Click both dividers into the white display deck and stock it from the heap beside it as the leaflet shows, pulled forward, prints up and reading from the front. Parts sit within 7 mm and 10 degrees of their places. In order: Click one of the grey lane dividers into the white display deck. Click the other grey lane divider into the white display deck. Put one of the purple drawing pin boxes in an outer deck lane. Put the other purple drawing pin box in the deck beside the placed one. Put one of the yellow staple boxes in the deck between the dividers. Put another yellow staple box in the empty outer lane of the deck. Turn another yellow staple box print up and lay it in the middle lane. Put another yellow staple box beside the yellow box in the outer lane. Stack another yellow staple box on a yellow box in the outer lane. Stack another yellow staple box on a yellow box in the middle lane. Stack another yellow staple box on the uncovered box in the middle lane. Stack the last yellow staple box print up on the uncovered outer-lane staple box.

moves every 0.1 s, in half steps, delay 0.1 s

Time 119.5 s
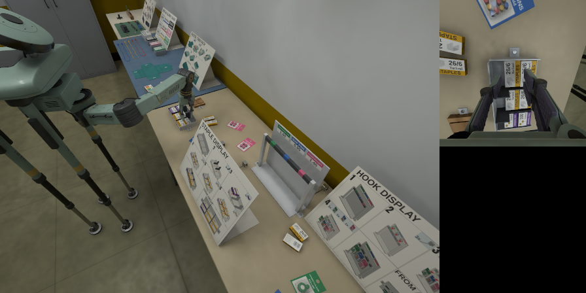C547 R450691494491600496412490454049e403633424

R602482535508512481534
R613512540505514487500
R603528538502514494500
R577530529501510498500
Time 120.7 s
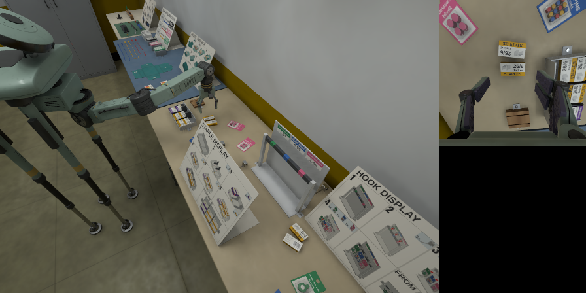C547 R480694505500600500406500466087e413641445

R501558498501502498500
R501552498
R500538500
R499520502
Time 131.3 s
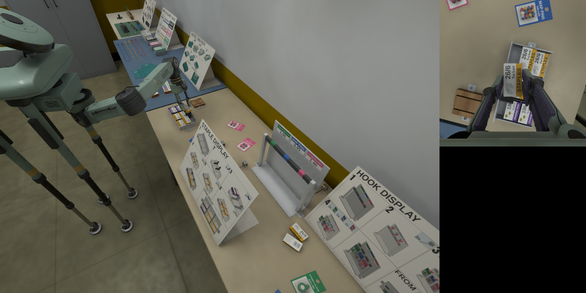C547 R443689509519595476419502442035e406628438

R475506509494522500500
R492502503
hold
hold
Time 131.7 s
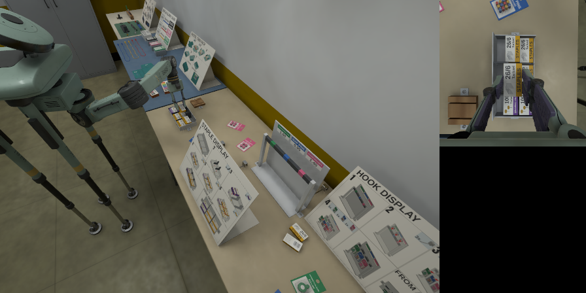C547 R438690510516594470412500453035e407627441

R500514500
R500528500
R500536500
R500536500
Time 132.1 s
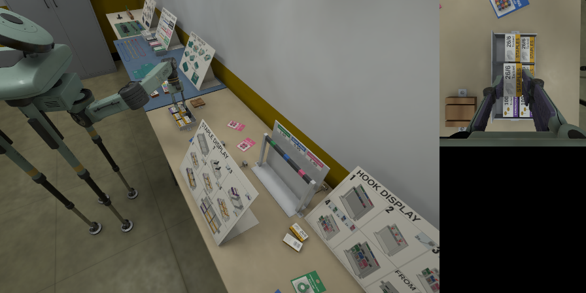C547 R438694510516594470412500453035e408629441

R500532500
R500522500
R500512500
R500504500500500500510
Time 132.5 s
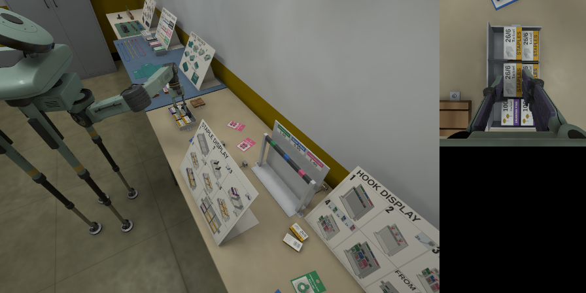C547 R438700510516594470412500453035e409631441

R500500500500502500505
hold
R500500500
hold
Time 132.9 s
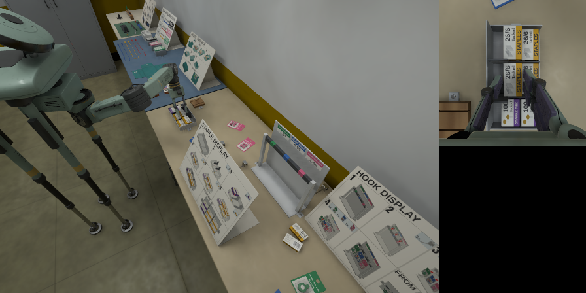C547 R438700510516594470411500454040e409631441

hold
R500480500
R501456498500498500540
R511428489501492503540
R524414478501482503540
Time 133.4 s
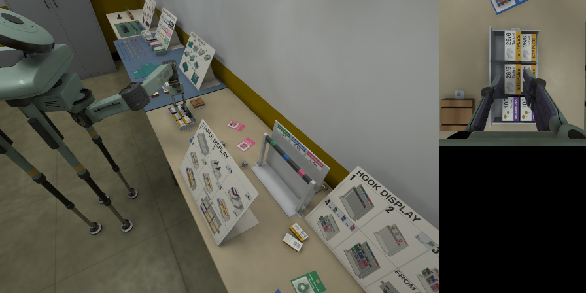C547 R439692510516594470412500452043e407627440

R543414457500466504540e477482460
R562422439500452506537
R572432430500446506500
R575432429498446506500
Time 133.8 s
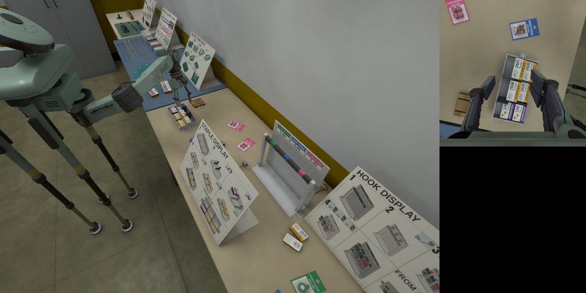C547 R451674498521595477432497427076e402625430

R574432431497446503500
R572432430495444502500
R573432428496444500500
R572432430494444500500
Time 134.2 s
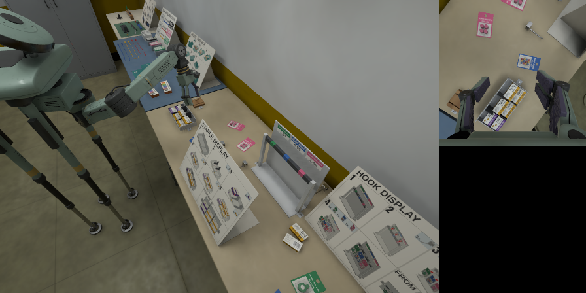C547 R467660483526595484466493406087e398624424

R574432431493444497500
R574430431493444497500
R572432430493446497500
R574432431492446494500
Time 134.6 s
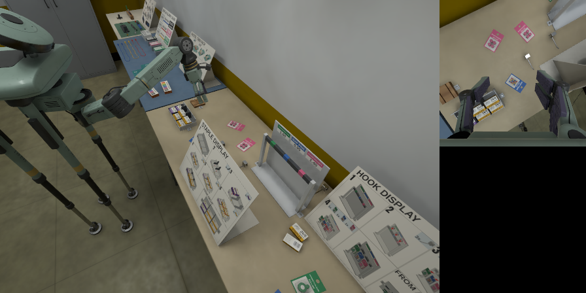C547 R482645469532594492506489401087e397623423

R570434436490448494500
R562440443490454494500
R548454457492464494500
R534468469494474493500
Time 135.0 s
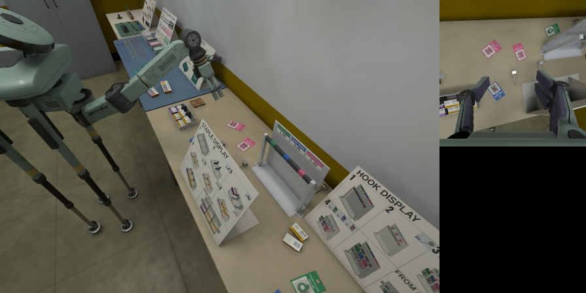C547 R495633457537593498538483409087e400621431

R517484485
R506494496497496497500
hold
hold
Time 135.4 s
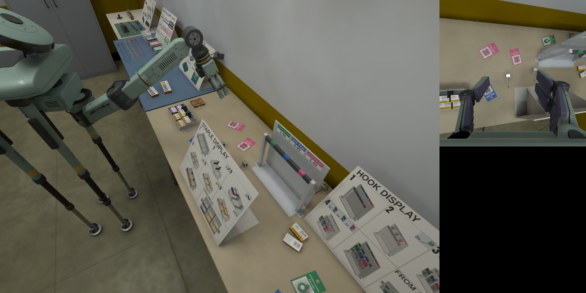C547 R498631455539592499543481412087e400621432

hold
B501498500
B502495500
B503492500
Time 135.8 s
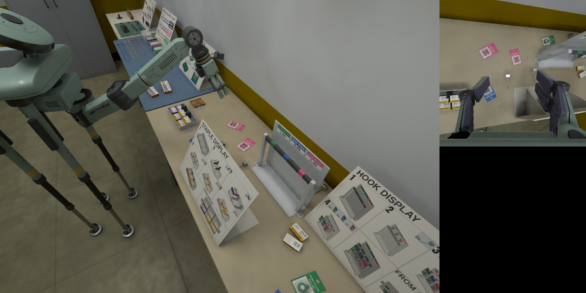C547 R498631454539592498543480412087e400621431

B504489500
B505486500
B506483499
B508480499
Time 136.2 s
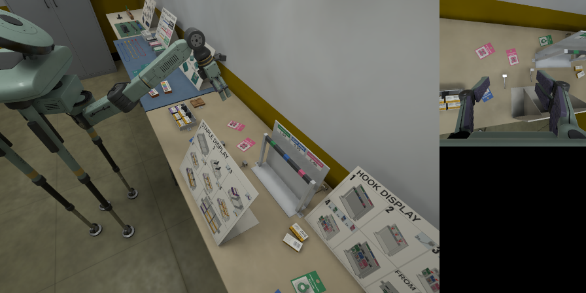C547 R501631448539592498543480412087e403621426

B509477500
B510474500
B511471499
B512468499
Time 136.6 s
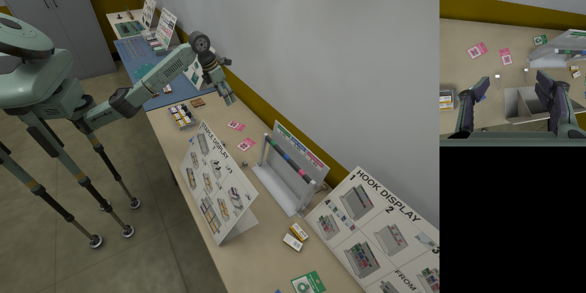C547 R506631438539592498543480412087e409621415

B512466500
B513464500
B514463499
B515460499
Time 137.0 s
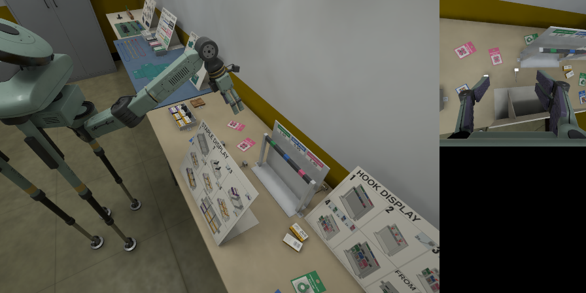C547 R514630423539592498543480412087e416621401

B515459499
B516457499
R500500500 B517457499
B517456499
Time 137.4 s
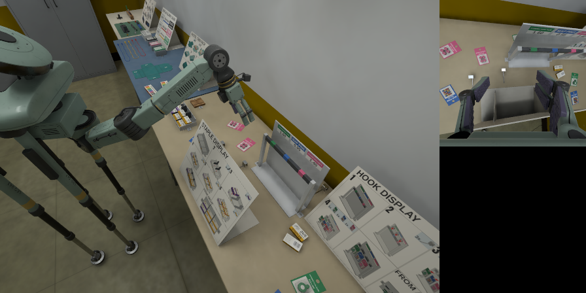C547 R522631408539592498542480412087e423621388

B517455499
B517453499
B517454499
B518454499
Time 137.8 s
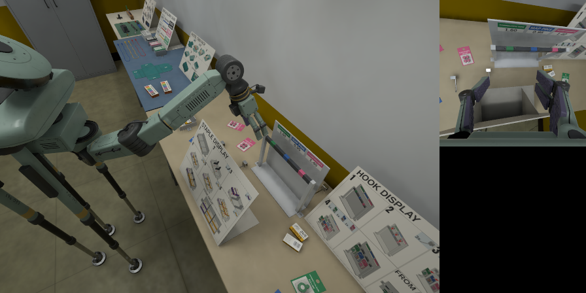C547 R533631386539592498542480411087e435621364

B518454500
B517455499
B517454499
B516456499
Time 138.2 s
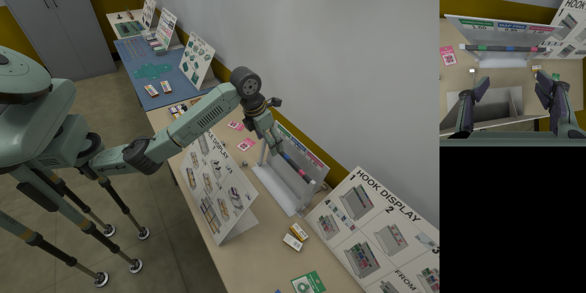C547 R542631367539592498542480411087e444621346

B516457499
B516458499
B515460500
B515461500
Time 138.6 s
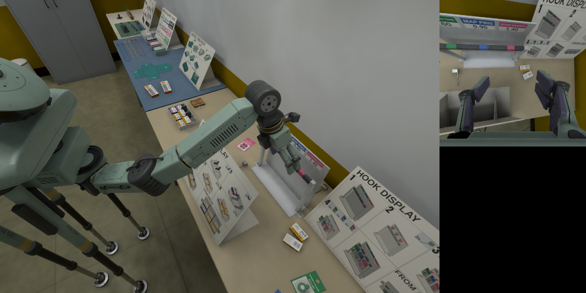C547 R551631350539592498542480411087e453621328

B514463499
B513466499
B512468499
B511470499
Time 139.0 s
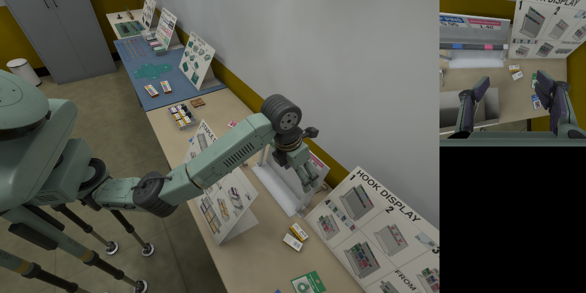C547 R558631335539592498541480411087e460621314

B510473500
B509475500
B508479500
B507481499
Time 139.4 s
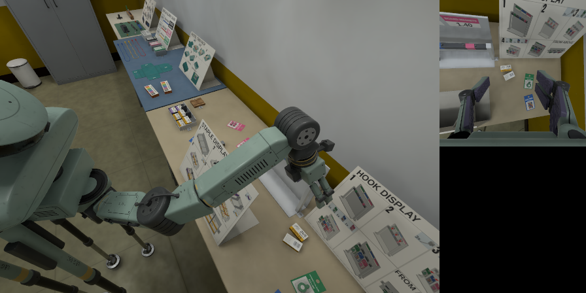C547 R564631325539592498541480411087e465621304

B506484499
B505488500
B504491500
B502494500
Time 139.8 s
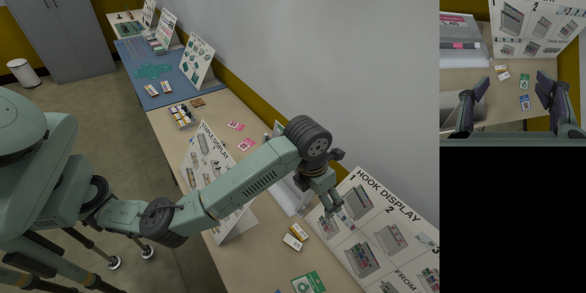C547 R566631319539592498541480411087e468621298

hold
hold
hold
hold
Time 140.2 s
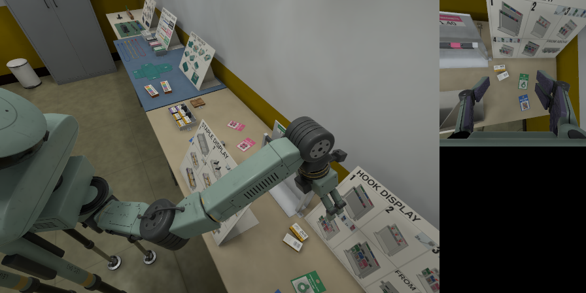C547 R566631319539592498541480411087e468621298

hold
hold
hold
R503522503501498503500
R506548507503498503500
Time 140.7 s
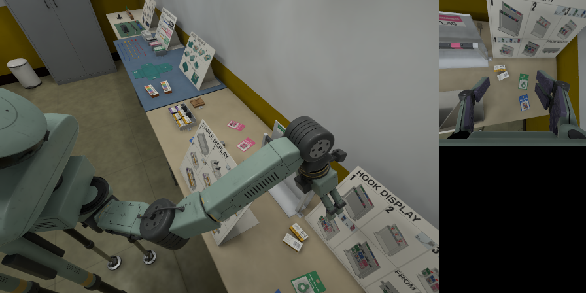C547 R567631319539592498541480411087e469621297

R513580510504496506500
R516600513505496508500
R518616515508494512500
R518624515508494512500
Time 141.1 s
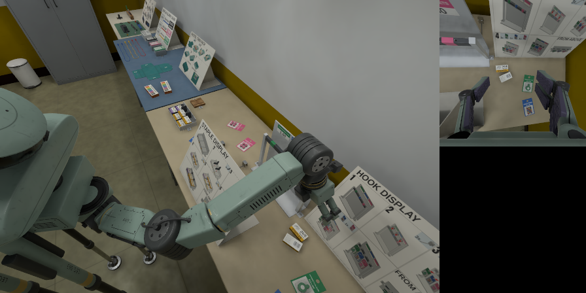C547 R569649321534594502545485412087e472631292

R519626516508494512500
R519622518509494510500
R517618517507494509500
R516610515507494509500
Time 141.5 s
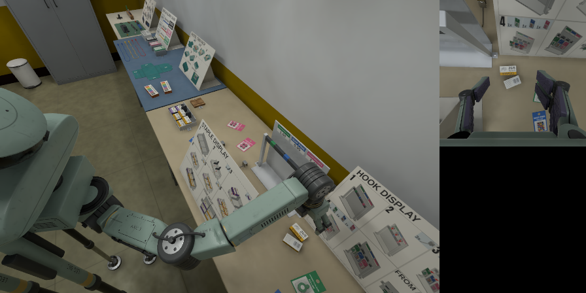C547 R573675325526596509550495413087e476645291

R511582511506496507500
R509556505503498503500
R503526503502498501500
hold
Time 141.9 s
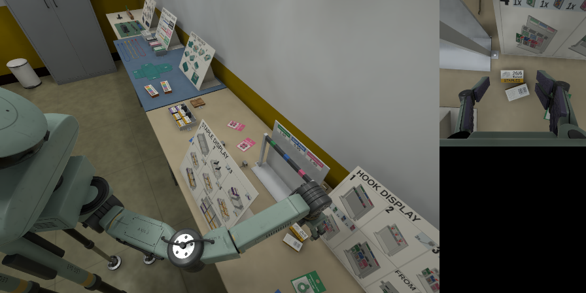C547 R575691327521597512552500415087e478652292

R500500500500500500500
hold
hold
hold
hold
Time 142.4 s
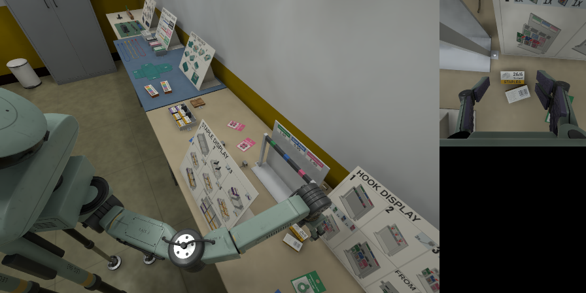C547 R575692327521597513552500415087e478652292

R500498500
hold
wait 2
R500518500
R499538502
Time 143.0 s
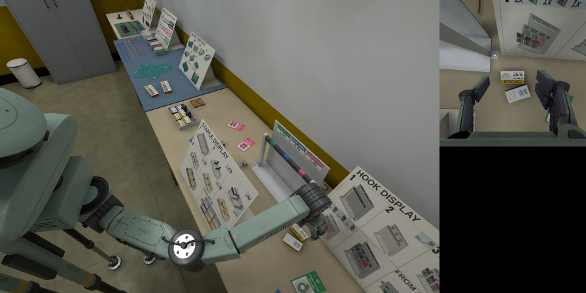C547 R575691327521597513552500415087e478651293

R500554500
R500558500
R498552499
R500538500
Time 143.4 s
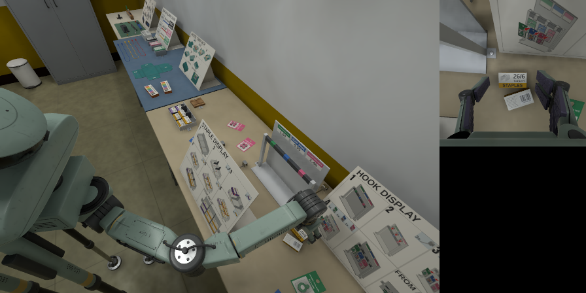C547 R575703327521597513552500415087e478658290

R500520500
hold
hold
R500500500500500500460
R500500500500500500460
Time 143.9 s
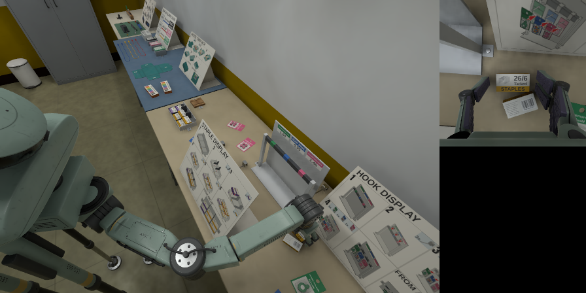C547 R575707327521597513552500415087e478659289

R500500500500500500460
R500500500500500500460
R500500500500500500460
R500500500500500500460
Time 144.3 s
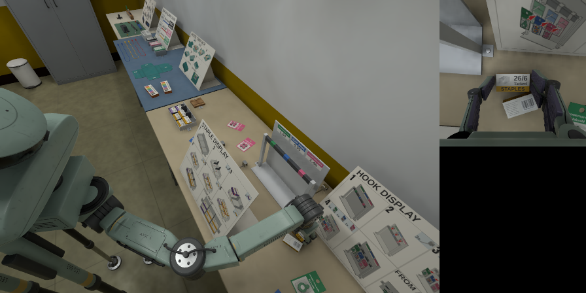C547 R575707327521597513552500415065e478659289

R500500500500500500490
R500500500500500500490
R500500500500500500490
hold
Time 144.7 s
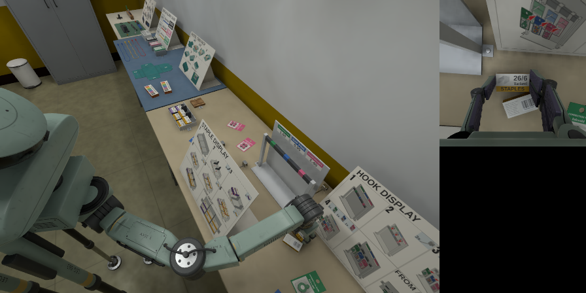C547 R575707327521597513552500415064e478659289

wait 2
R500478500
R500452500
R497420501
R495400502498498499500
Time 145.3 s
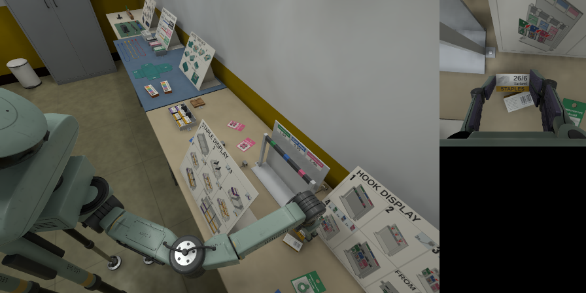C547 R575700327521597513552500415064e478657290

R481386505493492495500
R463384513491484490500
R447388527489480489500
R437398540489480489500e471452476
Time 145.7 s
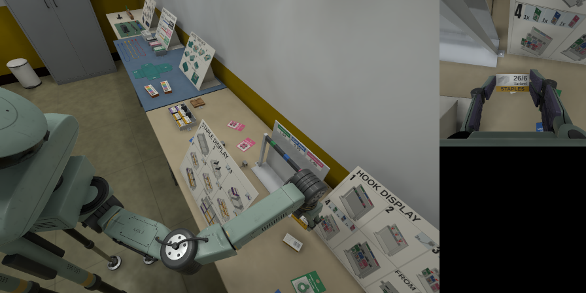C547 R568673330526596509560491420064e474641288

R433414558490484492500
R430424569494486493500
R430436582497490497500
R428446590499494497500
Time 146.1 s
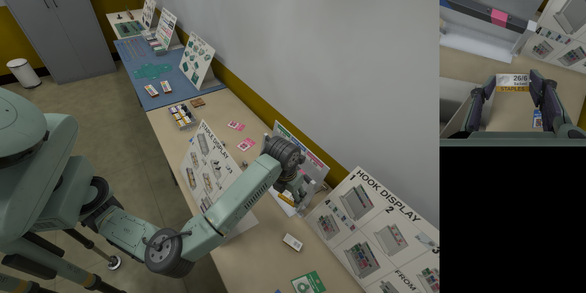C547 R553656344531595507567483427064e469633286

R429460599501496498500
R432468604
R435476606506500502500
R436484608507502503500
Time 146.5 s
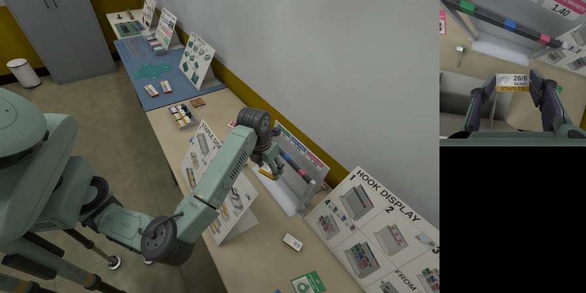C547 R538649365532594509568484428064e469626293

R436490610507502503500
R437494613509504504500e520496553
R439498614509504504500e534516562
R444504611510506506500e530516565
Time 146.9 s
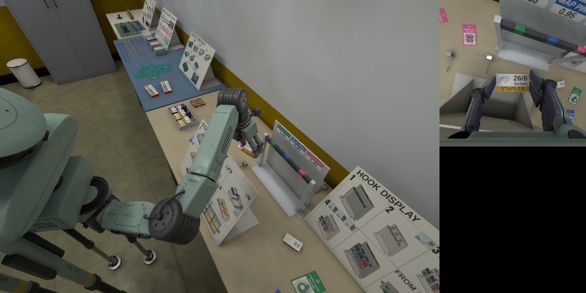C547 R526647386531594512566488426064e472624301

R443508613510506506500e521504568
R443506613510508506500e513496572
R443506613510508506500e510494573
R443508613510506506500e509496576
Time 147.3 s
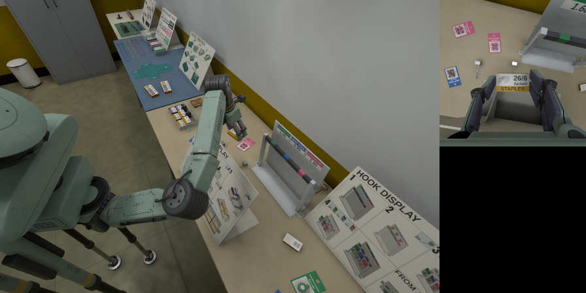C547 R512649412527595518562498421064e477625320

R442508615511506504500e514516587
R443508613511508504500e512524591
R439512614510508506500e503516591
R438512611509506505500
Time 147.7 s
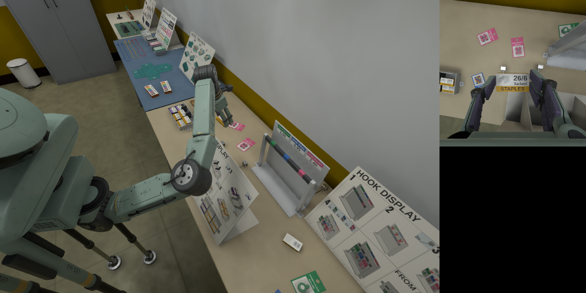C547 R500650434524594523558505418064e478627334

R439516607509506505500
R436518608509506505500
R433524605507506505500
R430526602505506504500
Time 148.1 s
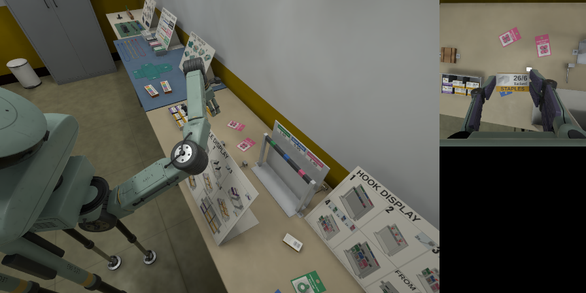C547 R486654457521594526553512416064e475628354

R427532600503506503500
R426536598501506503500
R423540593499506502500
R422544585499504502500
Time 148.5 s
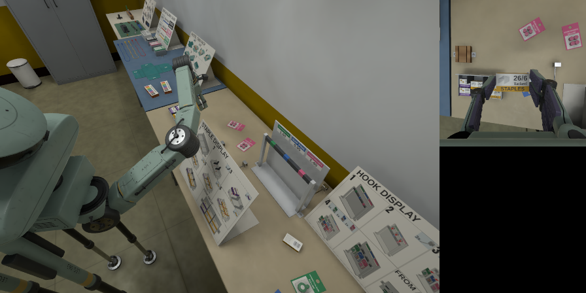C547 R468662480519595526548514413064e464631378

R419552582497502501500
R419556576496502500500
R413564569492502499500
R414566561490502498500
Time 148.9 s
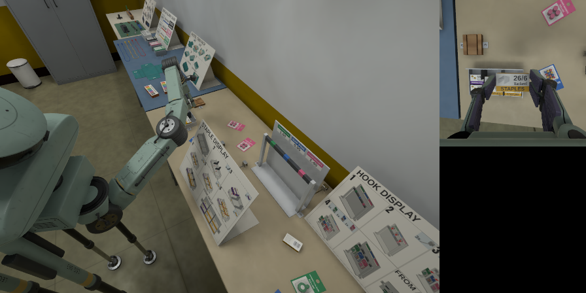C547 R452672494519596522547511412064e454635392

R421566549488502498500
R425566539488500498500
R440554526491500496500
R459538516494500498500
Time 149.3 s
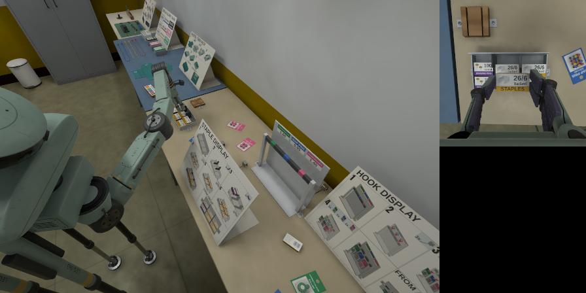C547 R434688504521597512546501411064e434643408

R480518507
hold
R500500500500500500500
hold
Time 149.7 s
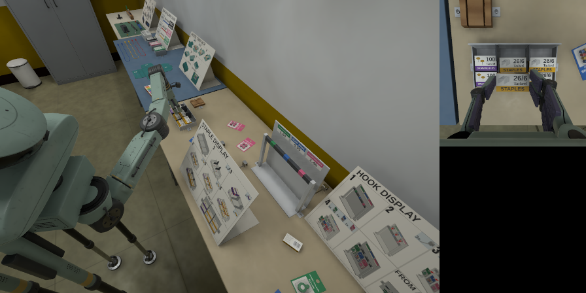C547 R432690505521597512546500411064e431644410

hold
R498514499
R497530497498498499500
R497538497
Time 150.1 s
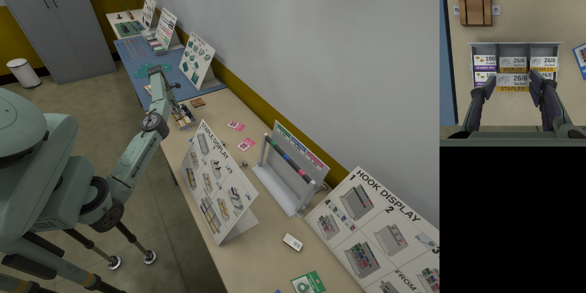C547 R431693505522597511546500411064e432646410

R498536499
R500530500
R500524500
R500514500
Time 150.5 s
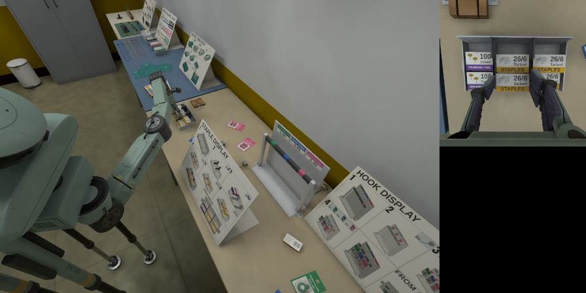C547 R431700505522597511547499412064e434649410

R500504500500500500510
R500500500500500500505
hold
hold
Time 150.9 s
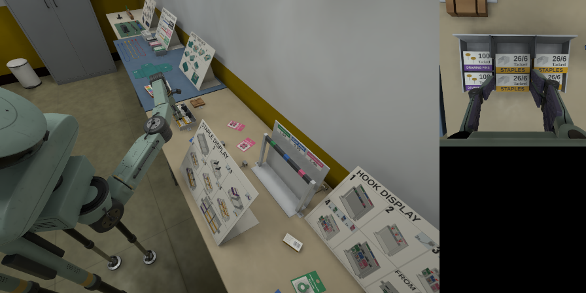C547 R431700505522597511547499412069e434649410

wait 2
R500476500
R500450496502500501489
R497428475503504503500
R496422449507508505500
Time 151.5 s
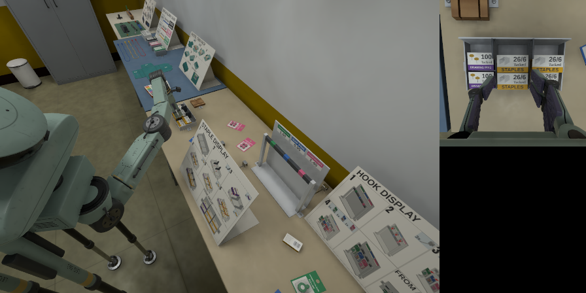C547 R431695505521597511547500412068e434647409

R499434420510510506500
R500454395512510507500
R502468379510510508500
R504470373507510509500
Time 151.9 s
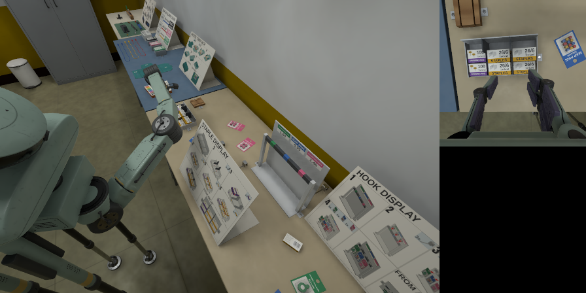C547 R431681486519597518540510409058e456635390

R508472370505508508500
R511476371503506508500e567490393
R516478371e562514400
R521480369499500504500e557520398
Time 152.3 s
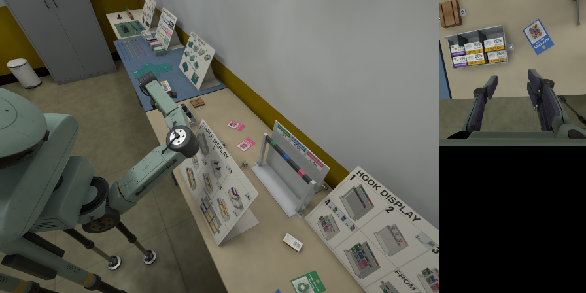C547 R433675459515596523535516408058e472633366

R524482372e545514395
R526484373497498501500e535506389
R531486370494494500500e524496378
R535488372492492499500
